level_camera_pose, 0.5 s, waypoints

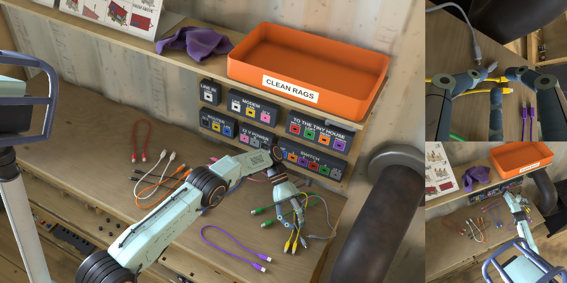R 293 1242 867, 37 54 -75, -70 -36 -61, 28, tips 0 -22 147, 19 11 147, -19 11 146. Base. Camera 1298, 0 70 72, 100 0 0
R573810467537554425430464439028t500500500i500500500m500500500 B500500500

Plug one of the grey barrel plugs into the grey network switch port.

R577819458536554424429464440025t500501500i499499500m501500500
